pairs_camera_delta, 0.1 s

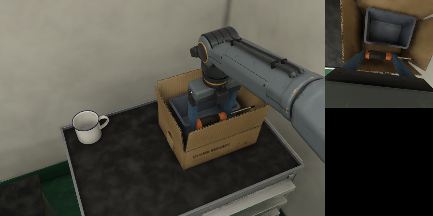R 139 28 913, 5 60 80, 92 -34 20, 101. Camera 858, -2 -68 -73

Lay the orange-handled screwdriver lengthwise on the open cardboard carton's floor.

position x=+1 y=+32 z=+34 rotation rx=-6.7 ry=+2.1 rz=-2.2 grip=-9
